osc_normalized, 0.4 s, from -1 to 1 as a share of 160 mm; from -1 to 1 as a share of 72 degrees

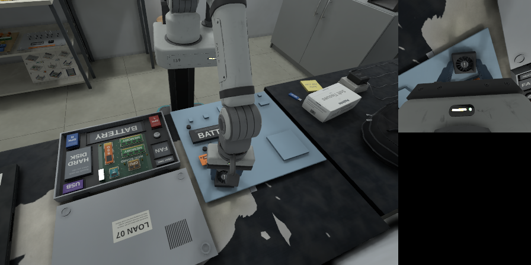R 690 41 32, 0 0 -100, -20 -98 0, 55. Base. Camera 942 -93 536, -64 13 -76, 17 99 3

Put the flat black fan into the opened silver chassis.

[-0.028, -0.038, 0.153, 0.000, 0.001, -0.021, 0.19, 0.000, 0.000, 0.000]
